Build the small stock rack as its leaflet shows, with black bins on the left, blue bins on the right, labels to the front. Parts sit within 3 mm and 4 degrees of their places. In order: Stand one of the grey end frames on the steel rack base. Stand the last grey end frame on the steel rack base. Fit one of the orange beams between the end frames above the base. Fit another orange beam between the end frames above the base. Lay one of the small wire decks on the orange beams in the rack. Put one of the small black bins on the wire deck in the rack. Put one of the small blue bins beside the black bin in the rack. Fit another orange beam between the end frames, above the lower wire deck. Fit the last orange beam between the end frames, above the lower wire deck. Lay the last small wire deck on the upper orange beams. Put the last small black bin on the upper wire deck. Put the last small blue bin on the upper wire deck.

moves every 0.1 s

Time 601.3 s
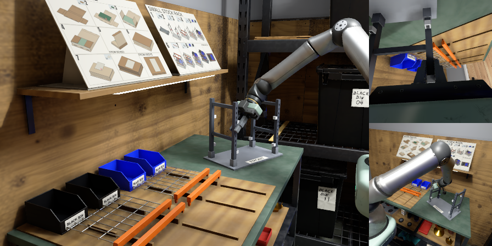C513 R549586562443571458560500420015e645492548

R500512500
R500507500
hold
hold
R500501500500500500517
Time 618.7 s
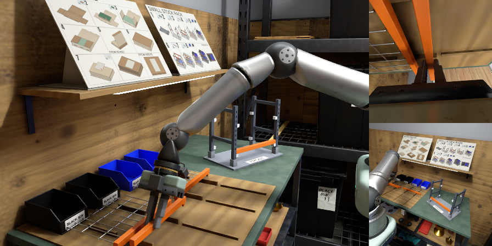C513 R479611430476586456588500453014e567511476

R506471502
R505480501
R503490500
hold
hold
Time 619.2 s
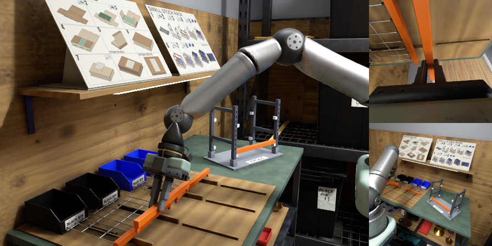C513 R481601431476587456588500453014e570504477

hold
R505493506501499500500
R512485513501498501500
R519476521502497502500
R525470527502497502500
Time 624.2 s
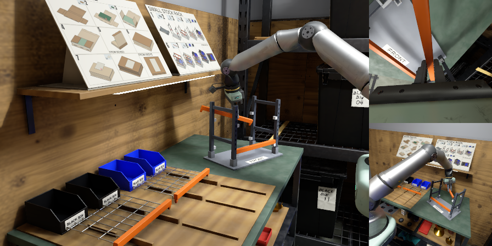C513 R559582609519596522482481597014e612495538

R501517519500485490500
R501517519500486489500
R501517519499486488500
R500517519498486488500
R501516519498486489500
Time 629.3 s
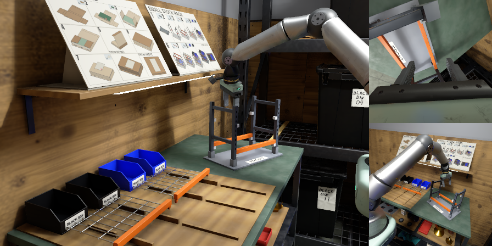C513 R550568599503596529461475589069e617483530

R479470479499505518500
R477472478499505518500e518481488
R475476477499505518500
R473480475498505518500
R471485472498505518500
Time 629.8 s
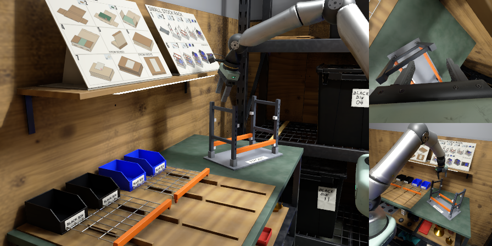C513 R537554586474592529481466592069e625473522

R469491470498505518500
R466498467496505518500
R466506464495505517500
R467514463495506515500
R468520461495506514500
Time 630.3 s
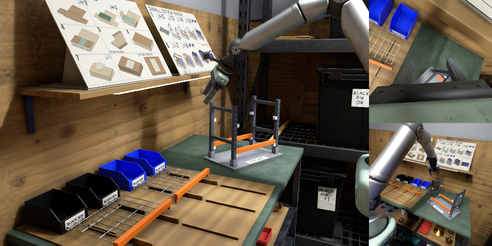C513 R519554567448581527503470595069e623470515

R470525462494507512500
R473529463493507510500
R476532464494507509500
R479534465494507507500
R480535464493508505500
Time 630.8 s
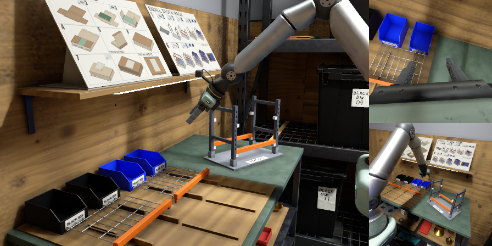C513 R504571547437573526520483596069e607472504

R482537466493509504500
R483537466494509503500
R485538466495509501500
R486539466495509500500
R488539467495509500500
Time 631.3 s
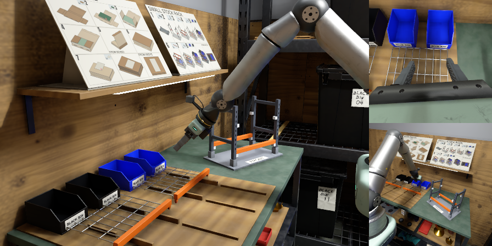C513 R494592527439574528538496593069e586483485

R491534472496508500500
R493525479498506499500
R496515488499504499500
R499507495
hold
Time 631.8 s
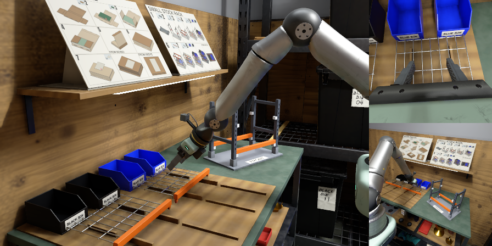C513 R491604518442576531547500588069e578492472

hold
R498507501
R495515503
R491523505
R489526506
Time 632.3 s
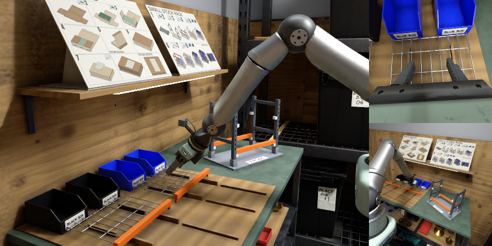C513 R489610519442576531547500588069e574497474

R489523505
R491518504
R493513504
R494510503
R497505502
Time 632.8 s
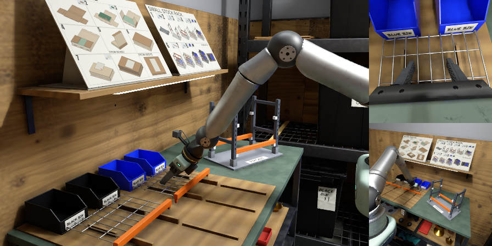C513 R484620522442576531547500588069e569506476

hold
hold
R500500500500500501460
R500500500500500501460
R500500500500500500460
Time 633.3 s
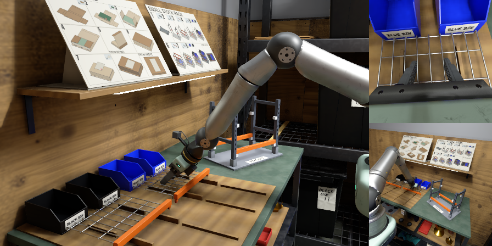C513 R484620522441575531546500589058e569506477

R500500500500500500490
R500499500500500500490
R500492500500500500490
R501483499
R504473499
R506467498
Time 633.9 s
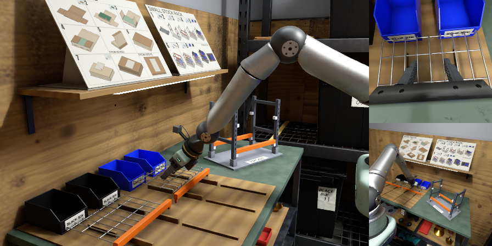C513 R485613521441575531546500589058e572501476

R506471498
R505480499
R502490500
R501497500
hold
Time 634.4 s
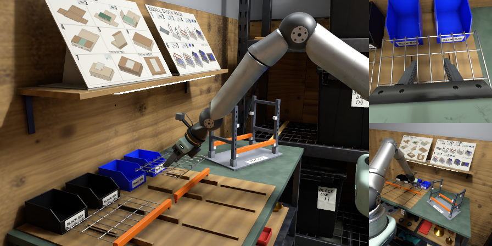C513 R487604521442575531546500589058e576494476

hold
R509499498
R521498496
R534496494
R544496492
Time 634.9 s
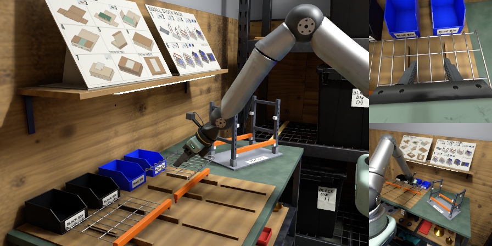C513 R498603519441575531546500589058e580489474

R550496491
R551497491
R551499492500502499500
R551501495499504499500
R552503499499506500500
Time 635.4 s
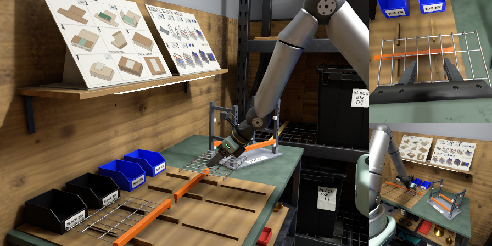C513 R527602515443575532550501587058e591477472

R552505505499508500500
R549506514499509499500e507495501
R547506523499510499500e504498508
R543505530499511500500
R540503535500511500500
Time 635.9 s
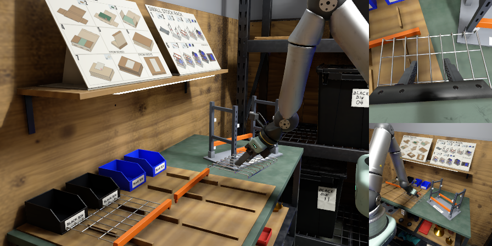C513 R553605526450576541565502576058e595474475

R538502537500509499500
R536499539500508500500
R536496540501508500500
R535494539501507500500
R535492537501506500500
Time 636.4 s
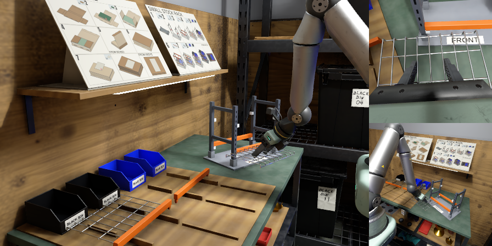C513 R573604547457576549576501566058e599473490

R536490538501505500500
R537488536501505500500
R534487535501505500500
R517490534501503500500
R499495533e503503511
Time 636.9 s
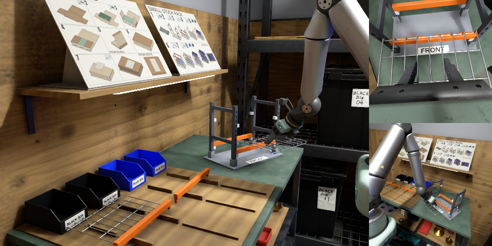C513 R588598567460575553580500560058e611470502

R486498531e495507509
R480499529e494508510
R478500528500501500500e494508512
R478500528
R478500528
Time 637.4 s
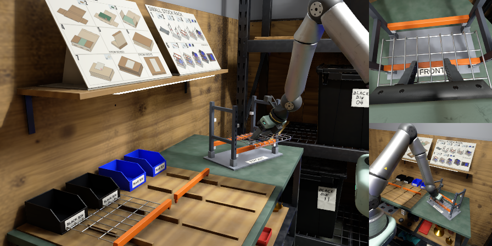C513 R577598583461575553581500559058e608474509

R479500528
R480502527
R481505525
R484506521
R488506515
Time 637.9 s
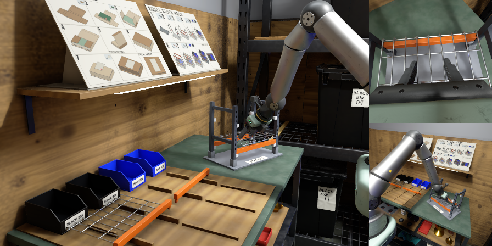C513 R567601597461575553581500559058e606481517

R494503508
hold
R500499500
R500500500
hold
R498503501498500498500
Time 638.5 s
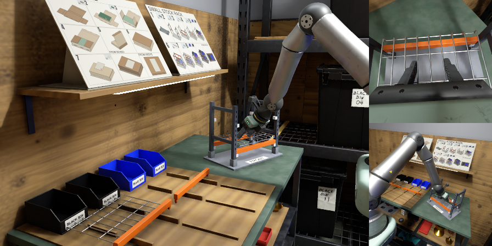C513 R566601598461576553581500559058e605482519

R497505502496500497500
R499507502497500498500
R500507500
R501505498
R503502497
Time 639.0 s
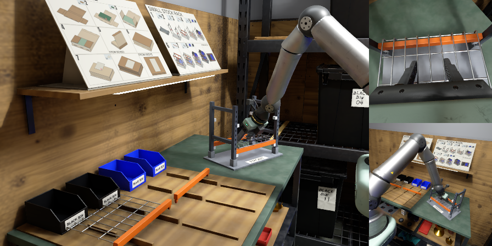C513 R565605599463578550581500559058e606484522

R502501497
R500501498501500500500
R500502500502500501500
R500503501502500502500
R500503501502500502500
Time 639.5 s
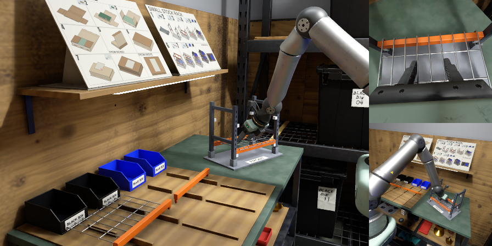C513 R566606598461576552580500559058e603485521

R500503501502500502500
hold
hold
R500500501500500500500
hold
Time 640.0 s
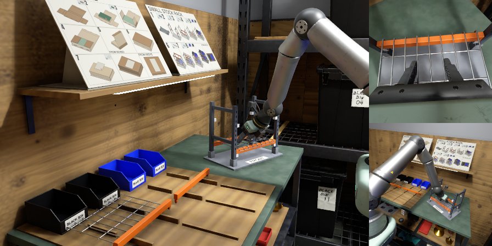C513 R566607598460575553580500560058e602486521

hold
R500500500
R500501500500500500514
R500501500500500500510
hold
hold
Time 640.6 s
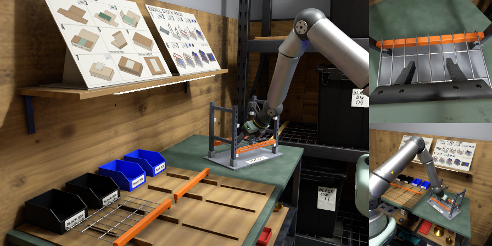C513 R566607599460575553580500560068e602486521

R500495499
R502486497
R502474495
R500463492
R497456489500499500500
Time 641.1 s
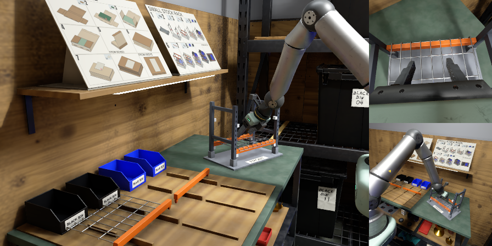C513 R566596596460575553580500560068e608478516

R494452487500498500500
R491450485500498500460
R488451482500498500460
R485453478500498500460
R483455476500497500487
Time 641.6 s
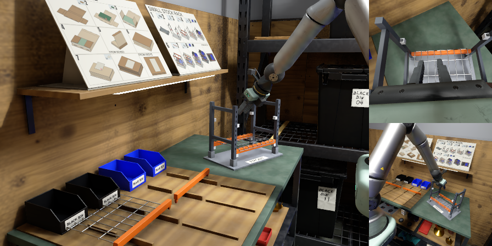C513 R560569587458575552578500563026e626463504

R479458473500497500500
R476462471500496500500e521490485
R472467468500495501500
R471471467500495501500
R467477463500494500500
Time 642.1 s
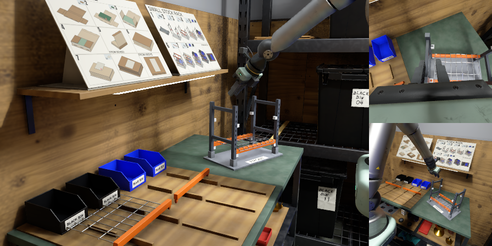C513 R547548570454574549573500569023e636458495

R465483462500493500500
R463488462500493501500
R461494461500492501500
R461499462500492501500
R461504463500493501500
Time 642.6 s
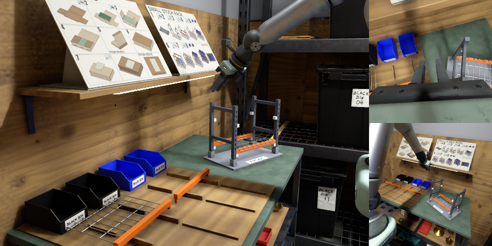C513 R526543549447574542562500578023e631458491

R460508463501493501500
R460512464501493500500
R461515466500494500500
R461518468500495501500e470513501
R461521468500495501500
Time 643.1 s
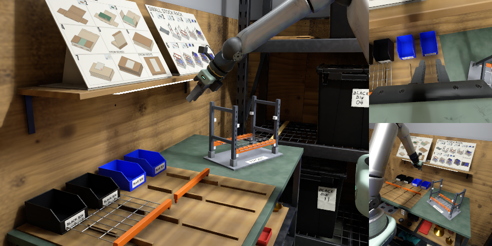C513 R503550529442573536553500585023e615464491

R462523469500496501500
R462524470500497501500
R462526471500497500500
R463528474501498500500
R464529474501498501500
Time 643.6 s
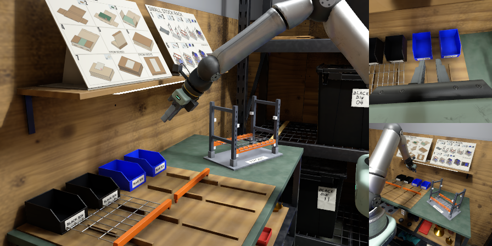C513 R482564513440573533548500588023e595476487

R464530474
R464532477
R465533478e467536493
R465534479
R466534480
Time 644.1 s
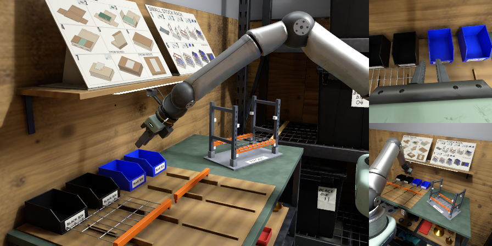C513 R462582500439572532547500588023e576495482

R466535480
R471530483
R479523488
R487513493
R495505498
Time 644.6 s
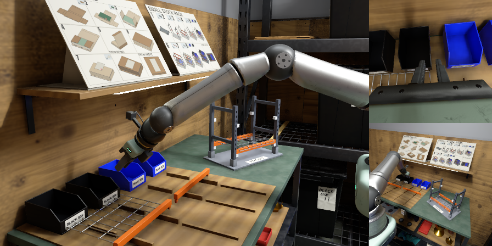C513 R448597492439572532547500588023e565515478

hold
hold
R497507502
R494515503
R491522505
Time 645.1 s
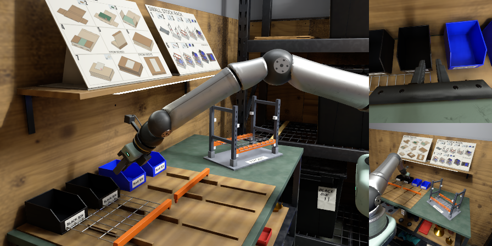C513 R447600492439572532547500588023e564519478

R490525506
R490523507
R490518506
R492512504
R493509503
